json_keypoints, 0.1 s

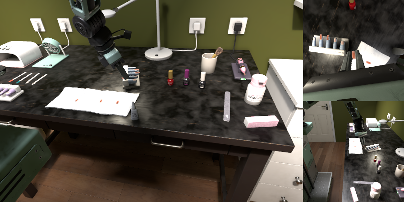R 780 -121 87, 23 -29 -93, -79 -61 0, 13. Camera 184 -383 428, 78 21 -59, 22 -97 -6
{"arm": {"points": [752.3, -85.9, 198.2, 792.7, -110.9, 86.7, 766.6, -131.2, 86.7]}}

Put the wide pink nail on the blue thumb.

{"arm": {"points": [795.5, -75.4, 191.8, 826.1, -108.6, 79.5, 797.4, -120.7, 79.6]}}
